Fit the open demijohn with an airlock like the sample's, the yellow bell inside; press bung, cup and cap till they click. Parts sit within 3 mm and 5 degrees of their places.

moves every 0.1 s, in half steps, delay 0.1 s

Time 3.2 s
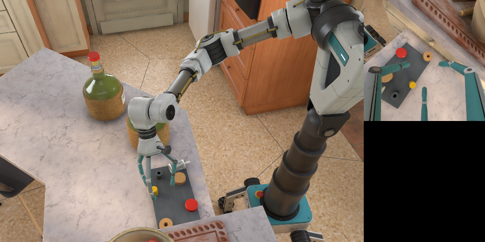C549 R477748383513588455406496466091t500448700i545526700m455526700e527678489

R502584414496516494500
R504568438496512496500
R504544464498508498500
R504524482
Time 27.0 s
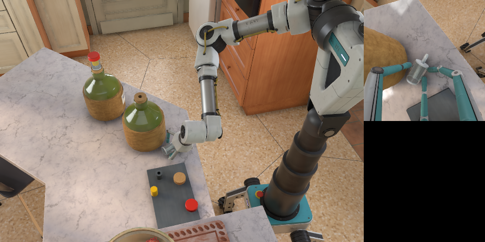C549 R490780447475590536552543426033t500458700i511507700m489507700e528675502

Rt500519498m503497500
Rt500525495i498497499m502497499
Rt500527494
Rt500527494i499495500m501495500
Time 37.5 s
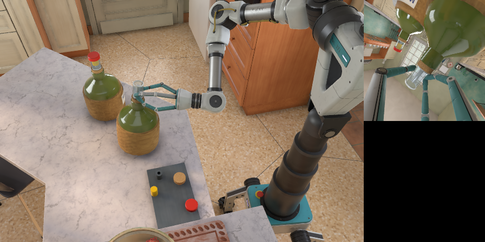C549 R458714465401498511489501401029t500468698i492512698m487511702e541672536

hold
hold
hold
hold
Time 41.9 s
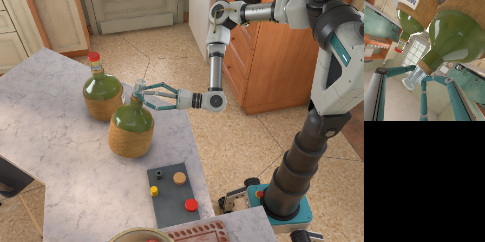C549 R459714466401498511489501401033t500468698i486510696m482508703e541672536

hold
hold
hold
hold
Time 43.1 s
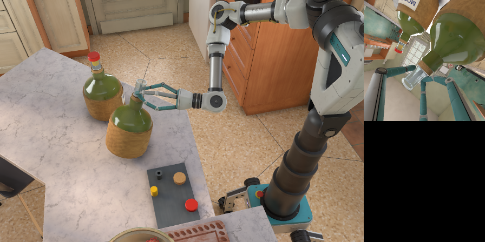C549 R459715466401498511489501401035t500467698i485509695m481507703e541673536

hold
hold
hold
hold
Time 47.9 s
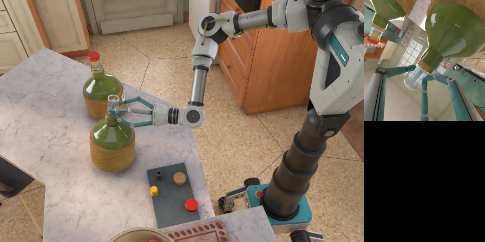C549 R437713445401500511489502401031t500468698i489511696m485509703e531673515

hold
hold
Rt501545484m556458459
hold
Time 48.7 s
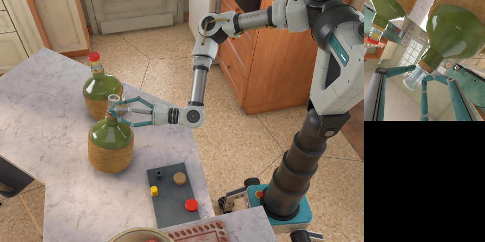C549 R437713445401500511489502401032t500467698i488510695m484509703e531673515

hold
hold
hold
hold
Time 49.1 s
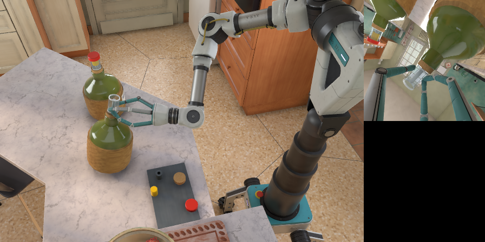C549 R437713445401500511489502401032t500467698i488510695m484508703e531673515

hold
Rt501545484i466466469m555457460
hold
hold
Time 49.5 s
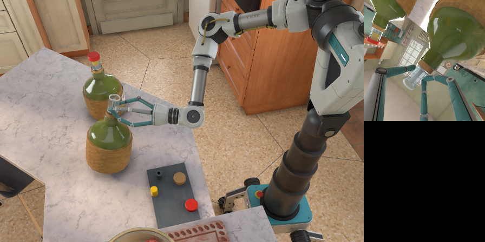C549 R437713445401500511489502401032t500467698i487510694m483508703e531673515

hold
hold
hold
Rt501546484i467468470m555457460
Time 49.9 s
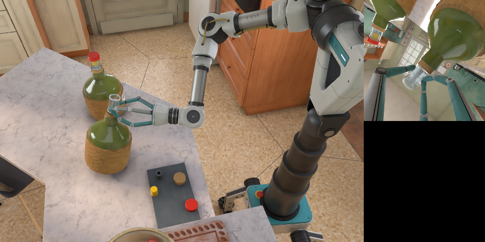C549 R437713445401500511489502401033t500467698i487509694m483507703e531674515

Rt501546484
Rt501546484i467467469
Rt501546484i468468470
Rt501546484i470468472
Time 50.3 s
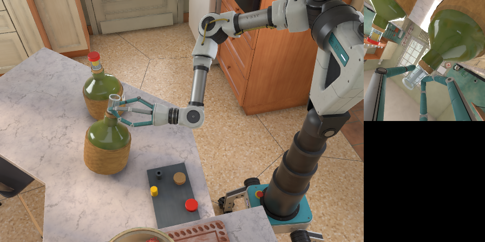C549 R437714445401500511489501401034t500467698i485509694m482507703e531674515

Rt501546484
Rt501546484
Rt501546484
Rt501546484m556458460
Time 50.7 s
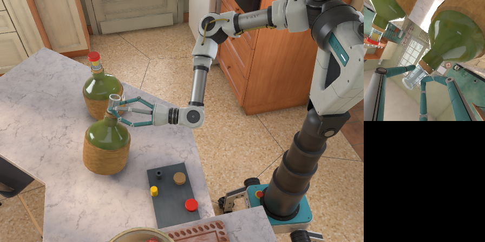C549 R437714445401500511489502401034t500467698i485509693m482507703e531674515

Rt501546484
Rt501546484
Rt501546484
Rt501546484m556458460
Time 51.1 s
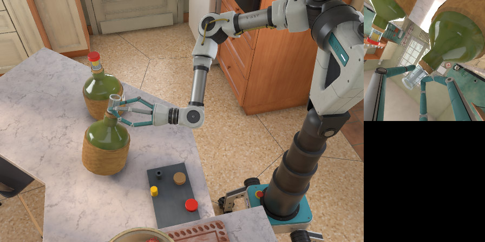C549 R437714445401500511489501401034t500467698i485508693m481507703e531674515

Rt501546484i471468473
Rt501546484
Rt501546484
Rt501546484i472468473m556458460
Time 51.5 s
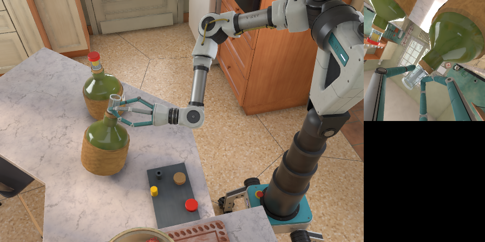C549 R437714445401500511489501401034t500467698i485508693m481506703e531674515

Rt501546484
Rt501546484
Rt501546484
hold
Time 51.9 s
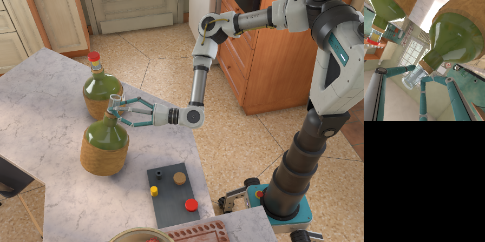C549 R437714445401500511489501401035t500467698i485508693m481506703e531674515

hold
hold
hold
hold
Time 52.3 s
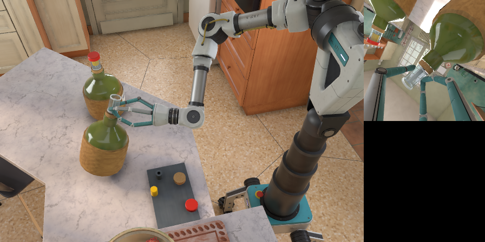C549 R437714445401500511489501401035t500467698i484508693m481506703e531674515

Rt501546483i473468474m556457459
Rt501546484
R500496492
R488496482
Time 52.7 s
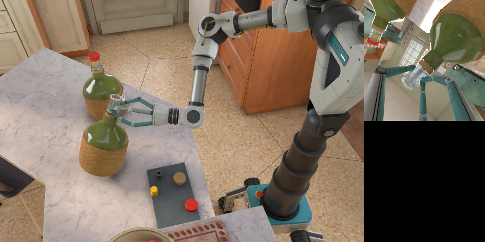C549 R437714445401500511489501401035t500466698i484507693m480505703e531674515

R474496466t501547484i475469476
R460498452
R454500444e482504436
R450502440e482504430
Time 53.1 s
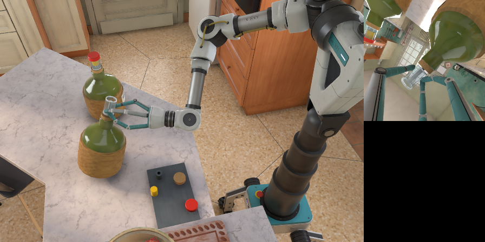C549 R433714441401500511489501401036t500465698i484507693m480505703e529674510

R448504438e486504428
R448506438t501547484i472468473m555459460e490508426
R448506438e494510422
R450508440e496512420
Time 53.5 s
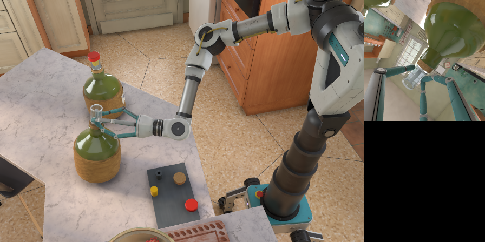C549 R423714431401500511489503401034t500465698i486507694m482506703e526675498

R456506446t501547484i470467472m553457460
R468504454
R484502468t501549484m550457461
R498498482t501550483m549457461
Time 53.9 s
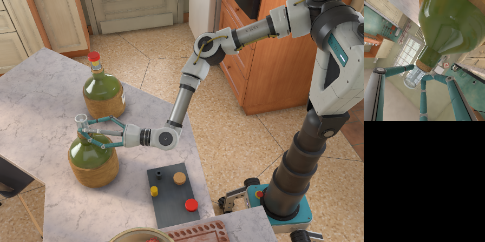C549 R413715422401500511489503401031t500463698i489506694m485505703e526676485

R500498488t501553483m548460462
Rt501554484m547461463
Rt501554484
Rt501555484i468473473m546461464
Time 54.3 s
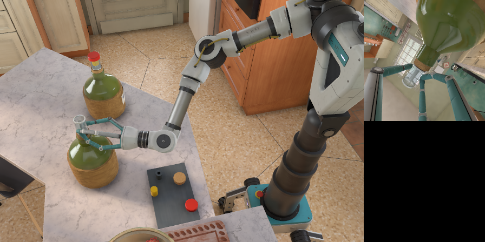C549 R412715421401500511489503401032t500458698i489502693m485501703e526676482

Rt501555484
Rt501555484
Rt501555484m545461465
Rt501555484m544461465
Rt501555484
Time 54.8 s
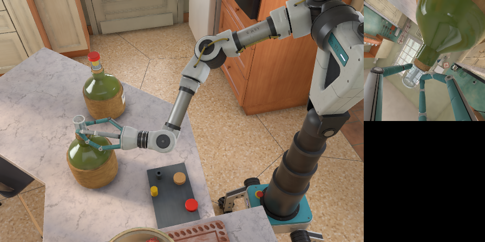C549 R412715420401500511489503401033t500458698i489502693m485501703e526676482

Rt500490501i519503505m491505500
Rt500472500i520503505m486508500
Rt500472500i521504505m486507499
Rt500475498i520507504m488506500
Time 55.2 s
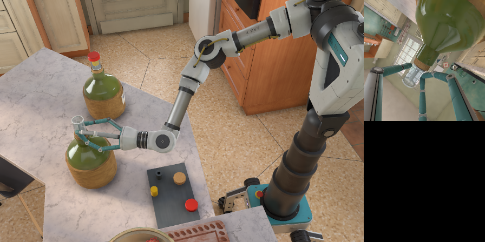C549 R412715419401500511489502401036t500449699i500503696m481503702e526676482

Rt500499500i517508503m502501500
Rt500508501i519509502m507498500
Rt500510501i509505500m508498499
Rt500504501i499500500m505501499
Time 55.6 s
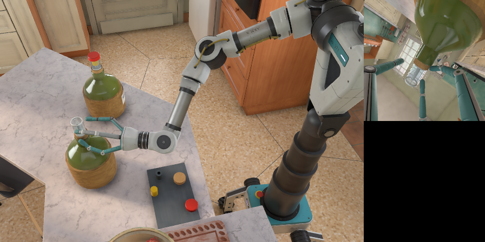C549 R412716420401500511489501401067t500432699i523512700m475508702e526677482

Ri493497499m503503498
Rt500499501
Rt500499500m501502499
Ri498499500
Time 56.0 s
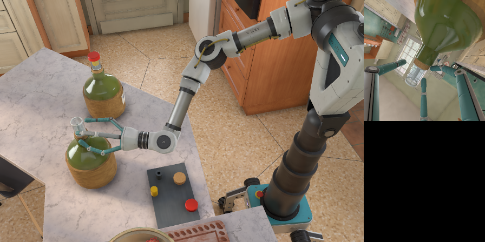C549 R412715420401500511489501401060t500436700i521512699m481509700e526677482

hold
hold
R506492488
R512488478
R528482476
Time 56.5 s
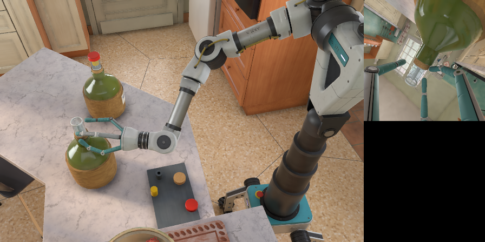C549 R413715419401500511489501401059t500435699i519511699m481511700e526677482

R542482480
R552480486
R554482488e498494518
R550484490
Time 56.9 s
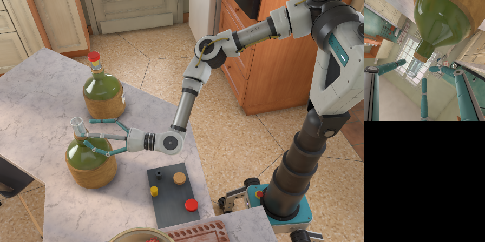C549 R419712416401500511489501401059t500435699i519511699m481511700e526676483

R542486490
R528490494
hold
R506496498
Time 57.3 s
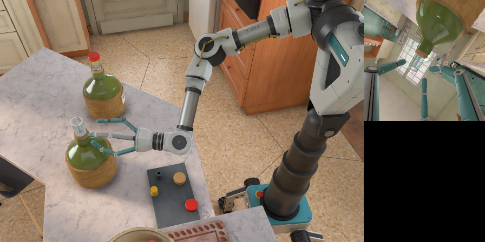C549 R425711415401500511489501401059t500435699i519511699m481511700e526676485

hold
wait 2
R500490500500498490500t500519500i520512500m479512499
R496484504500498480500t500513500i525515500m474515499
R488482512500496462500t500503500i526515500m474515500
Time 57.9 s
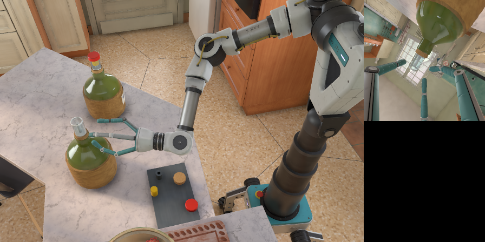C549 R426711415401501511489501401062t500440700i523513700m477513700e526676486

R482488516500492448500t500492500i516509500m485509500e482444552
R478494518500490438500e482434554
R476498516498488432500e482430546
R478504514498488428500e484430534
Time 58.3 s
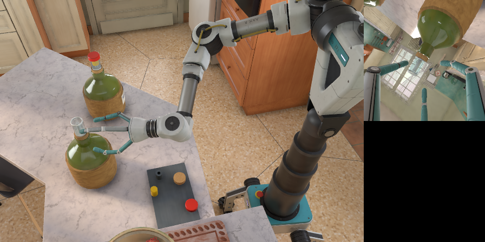C549 R423711417404527508493503400102t500442700i550529700m450528700e523667494

R476506512498486426500e484430518
R474510512498486428500e484432498
R474514508496486434500
R476520502496490448500
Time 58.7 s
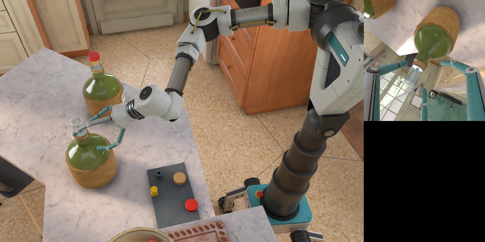C549 R419715420423564501502504400104t500442700i551529700m450529700e520656498

R476526500496492464500
R476534498498496480500
R474540498500498490500
R474540496
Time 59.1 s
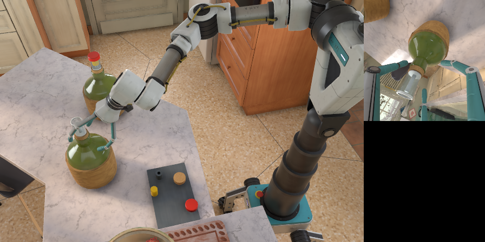C549 R415720420441581495508500400104t500442700i551529700m450529700e519651492

R476536496
R484522498
hold
hold
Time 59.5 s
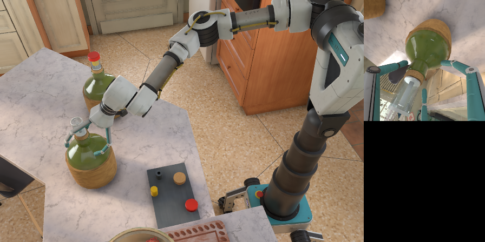C549 R411727420443582496508500400104t500442700i551529700m450529700e519654486

hold
R504498498
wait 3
Rt500514500i490494500m512493500
Rt500516500i475486500m524486500
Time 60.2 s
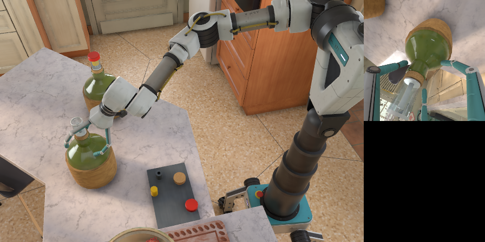C549 R411727420443582496508500400104t500442700i551529700m450529700e519655486

Ri478487501m522488501
Rt500513500i480488501m520489501
Rt500516499i481489500m519489500
Rt500520498i483490499m516490499
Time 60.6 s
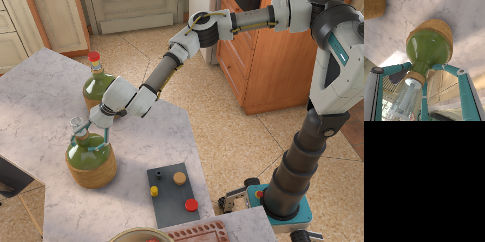C549 R411727421443582496507500400058t500453700i526515701m474515701e519655486

Rt500521496i480487496m512493498
Rt500523495i479484494m517489495
Rt500525494i481483494
Rt500527495i485484495m511488497
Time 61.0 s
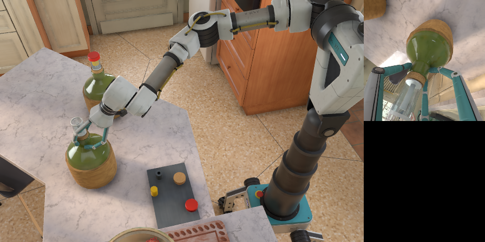C549 R411727421443582496507500400042t500455700i514512702m485512702e519655486

Rt500530494i487484495m507488497
Rt500532494i488484495m506488497
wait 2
Rt500520497i472480486m528480486
Rt500542489i449467467m551467467
Rt500560478i434459446m564459447
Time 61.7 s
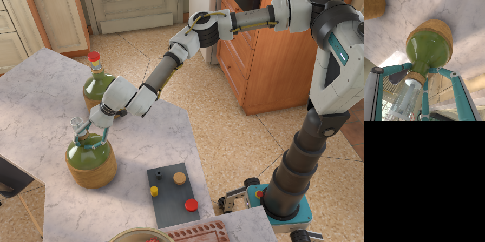C549 R411728420443582496508500400038t500454699i512510701m491511701e519655486

Rt500563477i437460448m551459456
Rt500564477m537459465
Rt500564477i438464450m544462458
Ri438465451
hold
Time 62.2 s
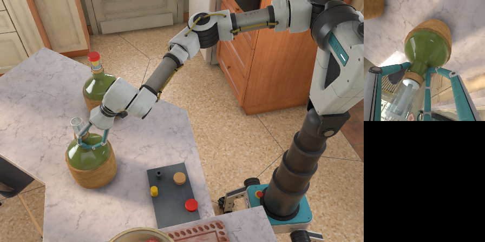C549 R411728420443582496507500400035t500451699i511506701m507508695e519655485

R500488500t500563478i436463448
R500480500t500563479
R500470500
R500460500
R500452500
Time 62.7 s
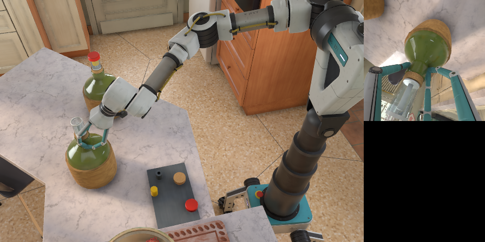C549 R411728420444583496507500400036t500451699i512506701m508508695e519655486

R500444500m542463459
R502442498
R502444498i432464445m538465461
Rm535468465
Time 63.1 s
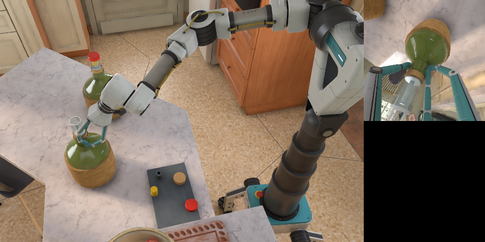C549 R410724420444582495506498400041t500453699i515503702m518498688e519653487

Rt500553479i453462456m507493498
R500510494504500498500t500510499i496493507m496507520
R494506506t500501505i502497516m492510522
Rt500497506i507499517m491511516
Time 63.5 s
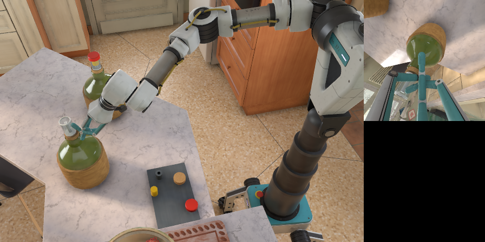C549 R411718418441581496507500400064t500512682i456481667m546468666e518651487

Rt500494505i507497508m491511510
Rt500491505i508497505m488512511
Rt500488505i510498506m484513513
Rt500484506i515499509m480514516
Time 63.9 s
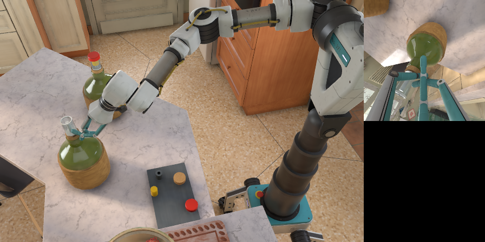C549 R411719418441581496508501400043t500503689i466491682m538477677e518651487

Rt500487505i513495506m485510511
Rt500493502i507491502m492506505
Rt500500499i501488498m498503501
Rt500501499i497487495m501502499
